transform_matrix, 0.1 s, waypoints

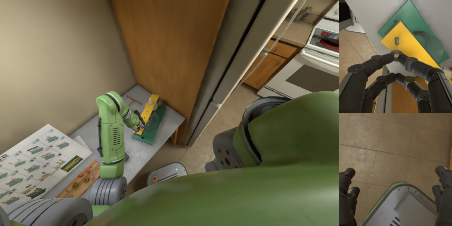R -172 -260 566, -40 -25 -88, -64 76 8, 126, tips 18 -74 147, 18 74 147, -18 74 147, -18 -74 147. L 394 41 1075, 3 -22 -97, 99 12 1, 6, tips 19 11 147, 18 -11 147, -18 -5 146, -18 6 146. Base. Head -20 60. Camera 92 -24 1661, 47 -17 -87, -34 -94 0
right matrix: -0.650 -0.644 -0.402 -0.172 -0.600 0.760 -0.248 -0.260 0.466 0.080 -0.881 0.566; gripper: 0.126; thumb: 0.018 -0.074 0.147; index: 0.018 0.074 0.147; middle: -0.018 0.074 0.147; ring: -0.018 -0.074 0.147
left matrix: -0.111 0.993 0.033 0.394 0.968 0.115 -0.224 0.041 -0.226 0.007 -0.974 1.075; gripper: 0.006; thumb: 0.019 0.011 0.147; index: 0.018 -0.011 0.147; middle: -0.018 -0.005 0.146; ring: -0.018 0.006 0.146
base: 0.000 0.000 0.000
head: -0.348 1.048

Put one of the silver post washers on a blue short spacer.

right matrix: -0.656 -0.643 -0.395 -0.172 -0.598 0.762 -0.248 -0.260 0.461 0.074 -0.885 0.566
left matrix: -0.110 0.994 0.029 0.392 0.967 0.114 -0.229 0.040 -0.230 0.002 -0.973 1.073; gripper: 0.000; thumb: 0.019 0.005 0.145; index: 0.018 -0.002 0.143; middle: -0.018 0.002 0.143; ring: -0.018 -0.001 0.143
head: -0.341 1.042
